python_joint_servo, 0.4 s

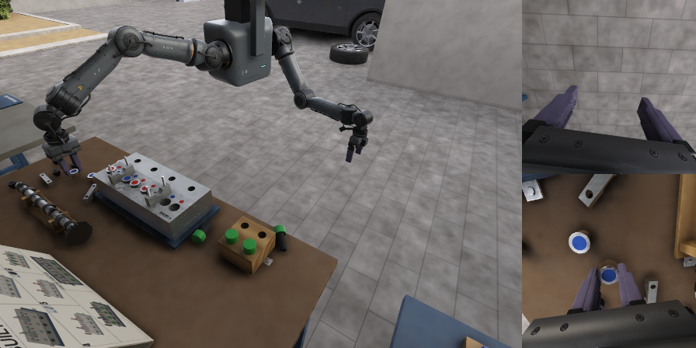R joints 15 115 -94 58 -19 54 -116, 10 -882 908, 0 -1 -100, 15 -99 1, 29. L joints 34 -4 -5 64 0 -98 6, 614 184 732, 0 0 -100, 0 100 0, 94. Torso joints 342. Base. Camera 1058 -1025 1526, -53 59 -61, 74 67 1
right.servo_j([0.255, 1.999, -1.637, 1.018, -0.332, 0.939, -2.023])
right.gripper.move(0.029)
left.servo_j([0.594, -0.061, -0.090, 1.113, -0.003, -1.709, 0.112])
left.gripper.move(0.094)
torso.move(0.342)
base.move(0.000, 0.000, 0.000)

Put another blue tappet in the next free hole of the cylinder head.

right.servo_j([0.070, 2.127, -1.373, 1.146, -0.417, 0.950, -1.962])
right.gripper.move(0.000)
